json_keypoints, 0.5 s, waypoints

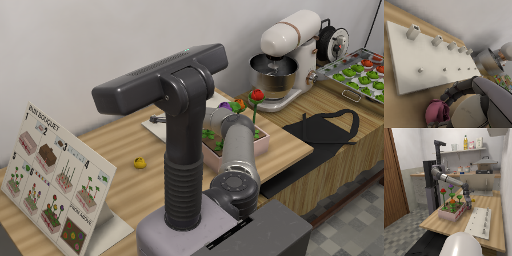R 595 -464 149, 0 -1 -100, 48 -88 0, 36, tips 13 10 105, 20 58 105, 6 58 105, -9 35 50. Base. Camera -409 389 1167, 60 -53 -59, -65 -76 2
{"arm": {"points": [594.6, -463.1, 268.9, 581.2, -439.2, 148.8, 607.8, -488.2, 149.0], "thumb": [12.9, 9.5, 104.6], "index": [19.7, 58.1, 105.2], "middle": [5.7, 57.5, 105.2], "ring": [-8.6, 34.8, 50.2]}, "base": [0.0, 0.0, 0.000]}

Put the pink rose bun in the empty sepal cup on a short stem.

{"arm": {"points": [570.8, -484.6, 417.7, 562.2, -466.7, 297.6, 579.3, -503.4, 297.8], "thumb": [12.9, 15.7, 104.4], "index": [19.2, 55.6, 105.3], "middle": [5.6, 54.1, 104.2], "ring": [-8.6, 34.9, 50.6]}, "base": [0.1, 0.0, 0.000]}
